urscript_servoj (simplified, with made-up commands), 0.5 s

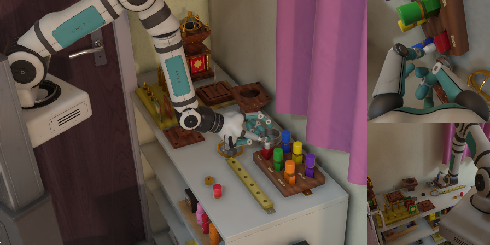R joints 41 56 116 -7 -52 -108, 553 -393 85, 72 -50 -49, 41 87 -28, 33, tips 0 -28 146, -22 7 87, -9 -14 111, -17 23 147, -39 -13 146. Torso joints 767. Base. Camera -594 -1286 1115, 57 61 -55, 69 -72 -8
servoj([0.7097, 0.9701, 2.0188, -0.1153, -0.9091, -1.8773])
rq_move(202)
set_thumb([0.000, -0.028, 0.146])
set_index([-0.022, 0.007, 0.087])
set_middle([-0.009, -0.014, 0.111])
set_ring([-0.017, 0.023, 0.147])
set_little([-0.039, -0.013, 0.146])
set_torso([0.767])
set_base([0.000, 0.000, 0.0000])

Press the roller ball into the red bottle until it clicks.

servoj([0.7118, 0.9942, 2.0042, -0.1233, -0.9026, -1.8661])
rq_move(204)
set_thumb([0.000, -0.023, 0.146])
set_index([-0.020, 0.007, 0.093])
set_middle([-0.012, -0.016, 0.105])
set_torso([0.765])
set_base([0.000, 0.000, -0.0001])
